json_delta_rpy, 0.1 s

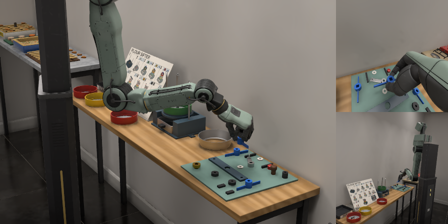R 567 -145 138, 16 30 -94, 89 -45 1, 9, tips 20 36 148, 21 75 150, 8 54 76, -14 52 67. Base. Camera -81 -2009 966, 18 92 -35, 98 -19 0

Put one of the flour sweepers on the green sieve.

{"arm": {"position": {"x": -10.6, "y": 23.7, "z": 14.3}, "rotation": {"roll": 0.4, "pitch": 0.1, "yaw": 0.6}, "grip": 0.00}}
